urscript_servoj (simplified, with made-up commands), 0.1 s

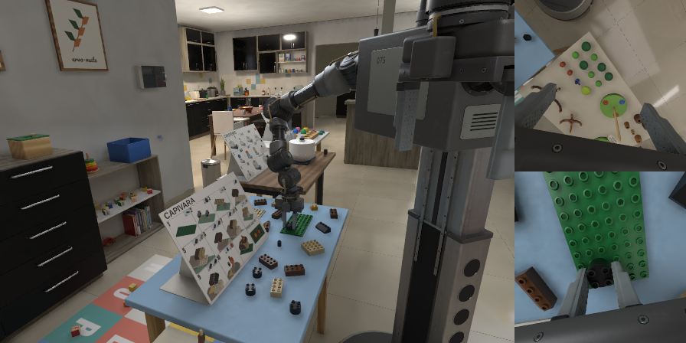R joints 54 55 -121 106 -33 -34 78, 272 -379 29, 0 0 -100, -78 63 0, 30. L joints -19 136 21 121 -60 33 147, 411 418 537, 0 0 -100, 0 100 0, 110. Torso joints 889. Base. Camera 690 667 619, -25 -92 -30, -96 27 -3
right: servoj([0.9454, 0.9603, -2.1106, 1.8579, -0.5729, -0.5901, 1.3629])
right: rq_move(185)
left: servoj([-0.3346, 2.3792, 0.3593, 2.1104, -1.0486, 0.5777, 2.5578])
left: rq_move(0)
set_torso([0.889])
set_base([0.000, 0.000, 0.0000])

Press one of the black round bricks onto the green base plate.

right: servoj([0.9346, 0.9532, -2.1091, 1.8395, -0.5608, -0.5842, 1.3530])
right: rq_move(254)
left: servoj([-0.3364, 2.3808, 0.3605, 2.1093, -1.0480, 0.5781, 2.5587])
